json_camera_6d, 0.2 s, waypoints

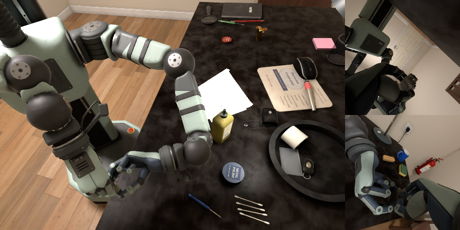R -142 156 456, 9 60 80, 53 65 -55, 0, tips 14 31 90, 16 46 92, 6 37 56, -9 35 50. L -127 165 473, -63 65 -43, 77 46 -43, 31, tips 13 -17 104, 20 -61 105, 5 -61 105, -9 -36 47. Camera 603, -9 -60 -80
{"right": {"position": [-0.142, 0.156, 0.456], "rotation": [0.846, -0.468, 0.256, 0.525, 0.650, -0.549], "gripper": 0.000, "thumb": [0.014, 0.031, 0.090], "index": [0.016, 0.046, 0.092], "middle": [0.006, 0.037, 0.056], "ring": [-0.009, 0.035, 0.050]}, "left": {"position": [-0.127, 0.165, 0.473], "rotation": [0.083, 0.603, 0.793, 0.773, 0.464, -0.434], "gripper": 0.031, "thumb": [0.013, -0.017, 0.104], "index": [0.020, -0.061, 0.105], "middle": [0.005, -0.061, 0.105], "ring": [-0.009, -0.036, 0.047]}}

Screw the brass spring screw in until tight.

{"right": {"position": [-0.140, 0.156, 0.457], "rotation": [0.662, -0.633, 0.402, 0.744, 0.491, -0.453], "gripper": 0.000, "thumb": [0.014, 0.029, 0.090], "index": [0.015, 0.047, 0.092], "middle": [0.006, 0.037, 0.056], "ring": [-0.009, 0.035, 0.050]}, "left": {"position": [-0.126, 0.164, 0.473], "rotation": [0.083, 0.604, 0.793, 0.773, 0.463, -0.434], "gripper": 0.016, "thumb": [0.014, -0.043, 0.096], "index": [0.019, -0.049, 0.102], "middle": [0.005, -0.048, 0.101], "ring": [-0.009, -0.036, 0.047]}}
